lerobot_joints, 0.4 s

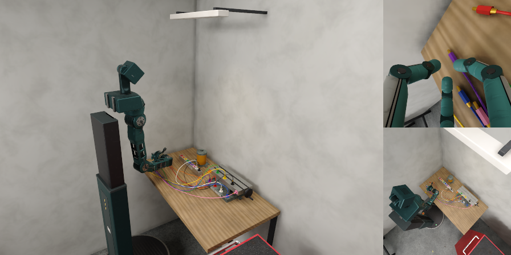R joints -10 -2 83 91 -81 81, 347 268 905, -1 76 -65, 1 -65 -76, 24, tips 0 -20 153, 17 10 153, -18 10 152. Torso joints 784. Base. Camera -559 -1319 1940, 59 71 -37, 77 -64 2
{"j1.pos": -9.6, "j2.pos": -2.2, "j3.pos": 83.2, "j4.pos": 91.0, "j5.pos": -81.5, "j6.pos": 80.9, "grip.pos": 16, "thumb_x.pos": 0.0, "thumb_y.pos": -19.9, "thumb_z.pos": 152.7, "index_x.pos": 17.5, "index_y.pos": 10.1, "index_z.pos": 152.7, "middle_x.pos": -17.7, "middle_y.pos": 10.2, "middle_z.pos": 152.4, "t1.pos": 783.7, "forward.pos": 0.0, "left.pos": 0.0, "turn_left.pos": 0.0}

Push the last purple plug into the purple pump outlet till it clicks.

{"j1.pos": -14.7, "j2.pos": -1.5, "j3.pos": 78.0, "j4.pos": 93.5, "j5.pos": -74.4, "j6.pos": 75.9, "grip.pos": 16, "thumb_x.pos": 0.0, "thumb_y.pos": -19.6, "thumb_z.pos": 152.1, "index_x.pos": 18.3, "index_y.pos": 10.2, "index_z.pos": 152.8, "middle_x.pos": -18.6, "middle_y.pos": 10.4, "middle_z.pos": 152.5, "t1.pos": 783.7, "forward.pos": 0.0, "left.pos": 0.0, "turn_left.pos": 0.0}
